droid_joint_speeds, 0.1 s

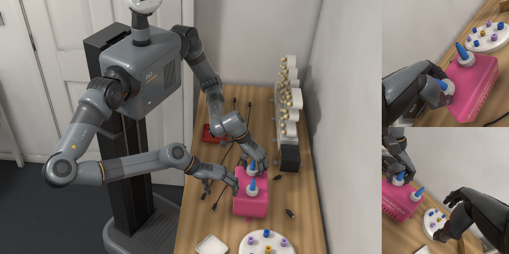R joints 11 74 -48 137 1 -41 60, 479 -140 230, 33 7 -94, 82 48 32, 75, tips 16 1 123, 28 92 124, 6 92 125, -17 92 121. L joints 9 28 -47 116 -5 -80 59, 487 92 123, -1 1 -100, -100 -6 1, 36, tips 16 -22 123, 26 -75 125, 6 -74 124, -15 -69 121. Torso joints 771. Base. Camera 890 -937 1284, -42 63 -66, 83 56 0

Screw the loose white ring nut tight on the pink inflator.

[-0.03, 0.02, 0.02, 0.01, -0.01, 0.02, 0.01, 0.22, 0.000, 0.000, 0.000, 0.000, 0.000, 0.000, 0.000, 0.000, 0.000, 0.000, 0.000, 0.000, 0.31, 0.79, 0.00, 0.15, 1.55, 1.05, -1.81, 0.79, -0.003, 0.017, 0.010, 0.000, -0.011, 0.010, 0.000, -0.013, 0.010, 0.000, 0.000, 0.000, 0.000, 0.000, 0.000, 0.00]
